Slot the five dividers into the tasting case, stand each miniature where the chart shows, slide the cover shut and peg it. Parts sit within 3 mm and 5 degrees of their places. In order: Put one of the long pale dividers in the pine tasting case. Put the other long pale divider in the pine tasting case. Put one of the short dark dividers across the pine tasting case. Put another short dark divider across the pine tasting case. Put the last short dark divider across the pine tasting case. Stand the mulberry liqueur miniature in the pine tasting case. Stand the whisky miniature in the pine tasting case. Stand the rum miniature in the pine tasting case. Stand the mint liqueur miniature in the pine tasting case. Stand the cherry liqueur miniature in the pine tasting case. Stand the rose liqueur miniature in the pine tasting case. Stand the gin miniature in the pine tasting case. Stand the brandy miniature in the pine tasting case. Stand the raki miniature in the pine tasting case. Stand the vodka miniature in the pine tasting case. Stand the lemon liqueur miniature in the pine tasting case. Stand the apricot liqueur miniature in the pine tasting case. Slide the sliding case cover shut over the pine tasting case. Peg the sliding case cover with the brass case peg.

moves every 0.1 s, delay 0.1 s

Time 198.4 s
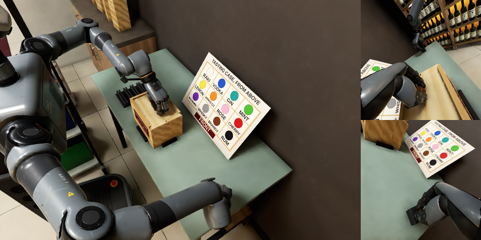C550 R530716331501600500540500591004t517535623i524552623m506558625r487540560e453621283 L473685421499600499431500572012t516468623i525442624m506437624r486457556e394638503

Rt501510497i500496499m500492497r500501497 Li500499500m500499500
Rt501511497 Lt500501500i500498500m500499500
R500493500m500491496 L500495501i500499500
R500482500t500512496i500496498r500501499 L500485501t500501500i500499500m500499500
R497472505m500490496 L498478507500499500500t500507500i501491500m500493500r500501502
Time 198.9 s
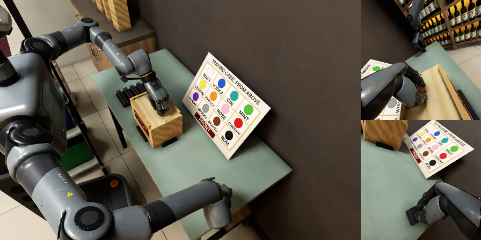C550 R531712331501600499540500591003t517536623i524551623m506558625r487542557e451619282 L473682422499600499431500572017t516470623i525439624m506435624r486457556e394636504

R491467512i500496499r500501499 L493477519500497500500t500510500i501487500m500491500r500502506
R485467523t501512496 L489481532500494500500t500507500i501490500m500495500r500503507
R479471534t501513496m500489495 L487486542500492500500i500496500r500501506
R474475540501500500500e492483497 L486490547500491500500r500500504
R473478542t501514495 L486492548500490500500r500500503
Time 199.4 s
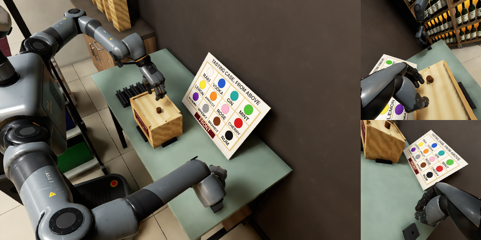C550 R522696345501600500541500591002t517536623i524550624m506558625r486543556e446610279 L468673440500600499423501564034t516479623i526427624m506428624r487460565e378627509

R473480543 L486494547500490500500r500500502
R472482543 L486495547500490500500
R472482543501500500500 L486496548500490501500
R472482544 L485496548501491501500
R472483544501500500500 L485497548501491500500
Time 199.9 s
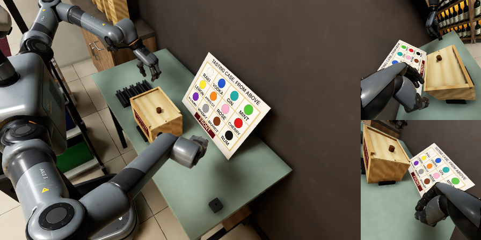C550 R506685372501600501540499591002t517536623i524550624m506558625r486543556e447607280 L460671469500600499412500547034t516479623i526427624m506428624r487460566e356613509

R472483544 L486497548500490500500
R472484543501500500500e513496514 L485498548500490500500
R472484544e515497516 L485498549501490500500
R472484544501500500500i500498499m500488494e517501518 L486499547501490500500
R472485544e519502521 L487501544500492501500
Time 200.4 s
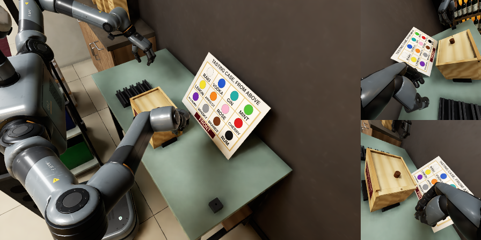C550 R492677394502600502541498591002t517536623i524550624m506558625r486543556e454607288 L453670492500600500405500531034t516479623i526427624m506428624r487460566e344600503

R475488540501500500500e518501521 L489503536500494501500
R479493533e516502522 L492505526
R486502522501500500500 L495504515
R494511510 L498501506500499500500
R498513501
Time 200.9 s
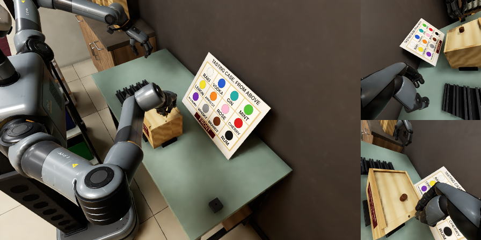C550 R483676409502600502541497591002t517536623i524551623m506558625r486543556e462609298 L450672505500600499403500525034t516479623i526427624m506428624r487460566e342598502

hold
L500500499
R500500500
hold
R500501500500500499500
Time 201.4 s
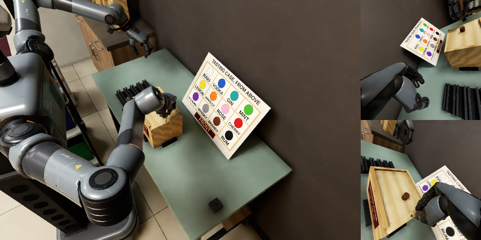C550 R483677409502600503541497591002t517536623i524551623m506558625r486543556e462610297 L450672505500600499403500525034t516479623i526427624m506428624r487460566e342598502

R499503500500500498500
R498505501500500497500
R498506501500500496500
R498506501
R499505500500500499500
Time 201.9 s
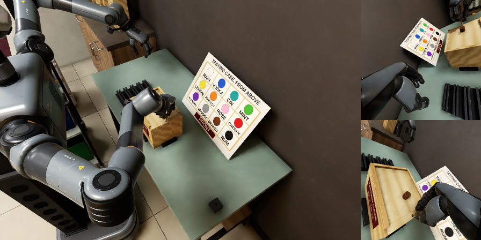C550 R482680410507600503540495591002t517536623i524551623m506558625r486543556e463612298 L450672505500600499403500525034t516479623i526427624m506428624r487460566e342598502

R500505500
R500506500t500513495i500499499m500487493
R500505500
R500505500
R500505500
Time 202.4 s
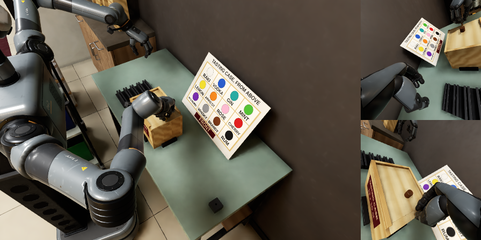C550 R482683410507600503540495591002t517536623i524551623m506558625r486543556e464614298 L450672505500600499403500525034t516479623i526427624m506428624r487460566e342598502

R500506500
R500506500t499509497i500501501m500490495
R500505500
R500505500
R500506500
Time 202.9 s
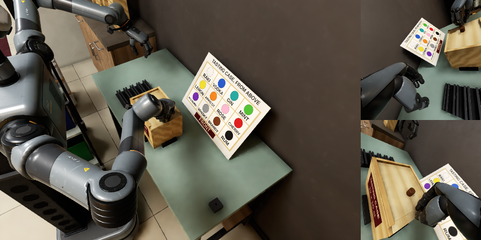C550 R482686409507600503540495591003t517535623i524552624m506558625r486543556e464616298 L450672505500600499403500525034t516479623i526427624m506428624r487460566e342598502

R500504500
R500500500t500511497i500499500
hold
hold
hold
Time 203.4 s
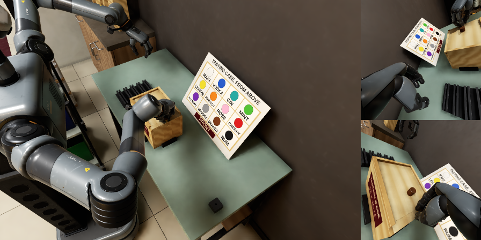C550 R482686410507600503540495591003t516535623i524551624m506558625r486543556e464617298 L450672505500600499403500525034t516479623i526427624m506428624r487460566e342598502

hold
hold
R501500500t500509497m500492496
R501499500t500503499m500497499
Rt500499500i500501500m500501500
Rt500499500i500502500m500501500
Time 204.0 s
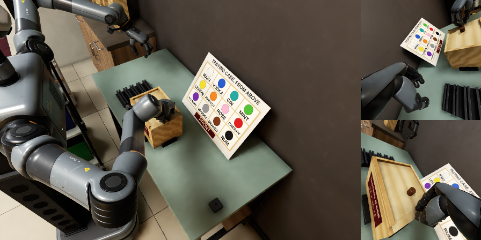C550 R482686410507600503540495591005t516534623i524551624m506559625r486543556e464617298 L450672505500600499403500525034t516479623i526427624m506428624r487460566e342598502

Rt500498500i500503500m500502500
Rt500498500i500503500m500502500
Rt500495500i501508500m500505499r500499502
R500498500t500490500i501514500m500509499r500499505
R499489500t500492500i501513501m500508500r500499505
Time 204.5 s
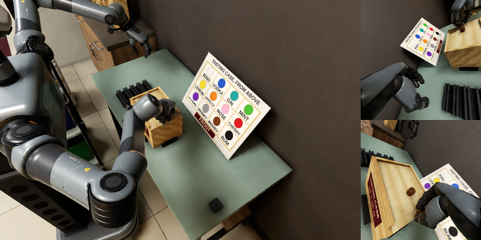C550 R482686410507600503540495591018t516528623i525561624m506565624r487542559e464616298 L450672505500600499403500525034t516479623i526427624m506428624r487460566e342598502

R499477498t500499500i500505500m500501500r500499506
R502468488t500497500i500505500m500503500r500499505
R506465477i500505500m500504500r500499504
R509469465
R510476455r500500501
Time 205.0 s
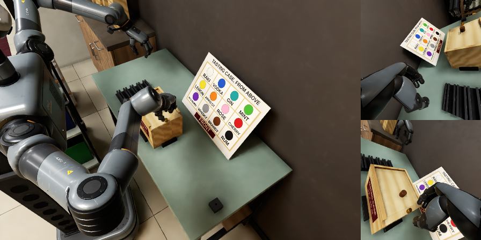C550 R484670400508600503540494591033t516522623i526571624m506572624r487540566e455606289 L450672505500600499403500525034t516479623i526427624m506428624r487460566e342598502

R511482452
R511486456
R510494466499500500500
R507501477
R503503489
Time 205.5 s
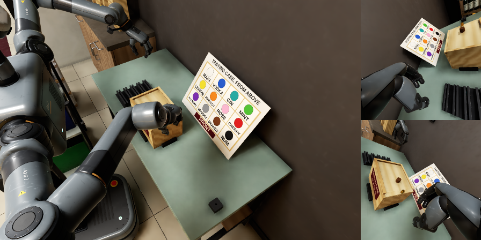C550 R489664380508600503540494591034t516522623i526572624m506572625r487540566e438602276 L450672505500600499403500525034t516479623i526427624m506428624r487460566e342598502

R501502497
hold
hold
hold
hold
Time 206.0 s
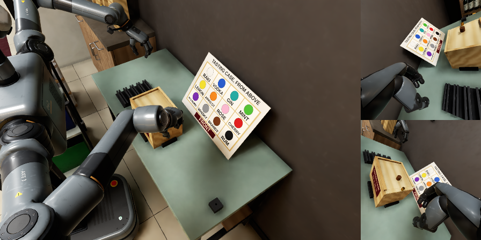C550 R489665379508600502540495591034t516522623i526572624m506572625r487540566e438602276 L450672505500600499403500525034t516479623i526427624m506428624r487460566e342598502

hold
hold
hold
hold
hold
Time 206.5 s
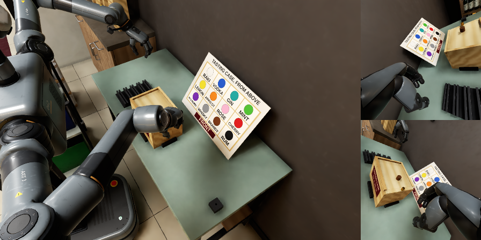C550 R489665379508600502540495591034t516522623i526572624m506572625r487540566e438602276 L450672505500600499403500525034t516479623i526427624m506428624r487460566e342598502

done
